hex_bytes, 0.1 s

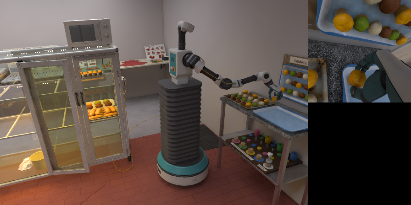R 979 711 1697, 0 100 0, 95 0 -32, 36, tips 15 21 124, 24 71 126, 7 72 125, -10 41 60, -21 40 54. Base. Camera 807, -2 38 93, 100 5 0

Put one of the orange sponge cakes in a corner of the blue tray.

770856845800800800C7F800800800800800800800800800800800800800800800800800800
